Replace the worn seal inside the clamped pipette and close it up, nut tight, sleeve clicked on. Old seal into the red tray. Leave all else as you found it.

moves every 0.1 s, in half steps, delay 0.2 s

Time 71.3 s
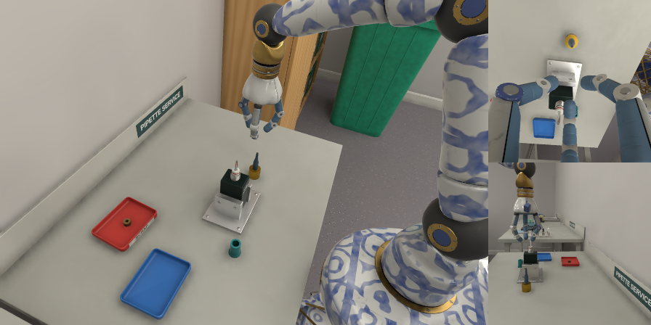C543 R518618408501600500573499432034t500475646i521512646m479512646e577525359

R508578517501462503500e545560592
R500562504499462502500e542566584
R500540500500464500500e541568575
R500520500502478501500e526544544
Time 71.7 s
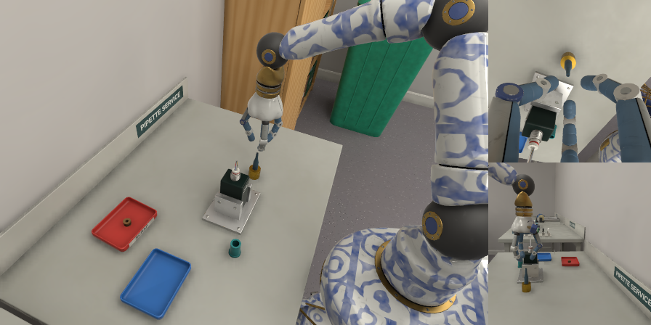C543 R522632414500600500588500452034t500475646i522512646m479512646e588537382

Re510514513
hold
hold
R500518500500494500500e501516513
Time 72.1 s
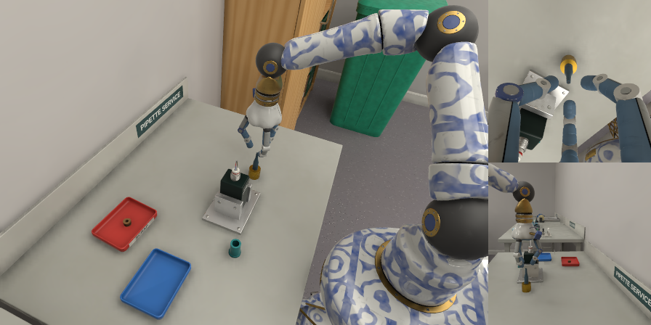C543 R521638414500600500595500468034t500475646i522512646m479512646e594546392

R497538501500488500500t500503500i498499500m502499500e501534527
R497556503500488500500t500502499i498499499m502499499e499544532
R497564501500488500500t500506498i493496497m507496497e497548531
R498556499500486500500t500500501i500500501m500500501e502550531
